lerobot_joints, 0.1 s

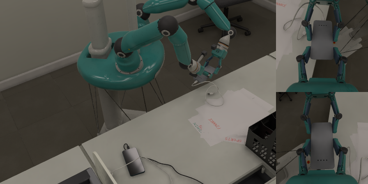R joints 4 44 129 127 26 -11, 482 -61 79, 40 59 -70, 83 -55 0, 66. L joints -7 66 72 20 65 55, 508 -22 79, -38 -55 -74, -83 56 0, 66. Torso joints 541. Camera 581 -1623 1276, -24 72 -65, 97 25 -8
{"right_j1.pos": 4.2, "right_j2.pos": 44.0, "right_j3.pos": 128.8, "right_j4.pos": 127.1, "right_j5.pos": 25.7, "right_j6.pos": -10.9, "right_grip.pos": 69, "left_j1.pos": -7.0, "left_j2.pos": 66.1, "left_j3.pos": 71.7, "left_j4.pos": 20.0, "left_j5.pos": 64.6, "left_j6.pos": 54.9, "left_grip.pos": 69, "t1.pos": 540.6}

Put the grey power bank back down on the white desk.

{"right_j1.pos": 4.3, "right_j2.pos": 44.0, "right_j3.pos": 128.8, "right_j4.pos": 126.9, "right_j5.pos": 25.9, "right_j6.pos": -10.8, "right_grip.pos": 57, "left_j1.pos": -6.9, "left_j2.pos": 66.1, "left_j3.pos": 71.6, "left_j4.pos": 20.2, "left_j5.pos": 64.7, "left_j6.pos": 54.8, "left_grip.pos": 58, "t1.pos": 540.7}
